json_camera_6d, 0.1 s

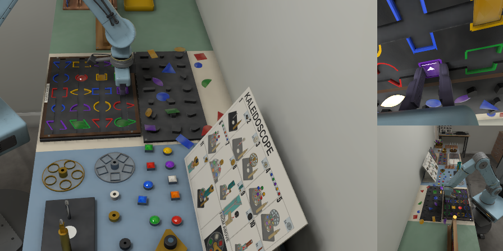R -213 -128 1368, -9 73 68, -16 -68 71, 25. Base. Camera 1672, 8 -73 -68
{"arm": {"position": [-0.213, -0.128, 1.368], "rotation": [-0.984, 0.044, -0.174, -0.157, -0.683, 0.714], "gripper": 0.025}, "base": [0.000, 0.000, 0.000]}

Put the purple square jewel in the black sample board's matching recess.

{"arm": {"position": [-0.213, -0.126, 1.370], "rotation": [-0.984, 0.044, -0.174, -0.156, -0.683, 0.714], "gripper": 0.020}, "base": [0.000, 0.000, 0.000]}
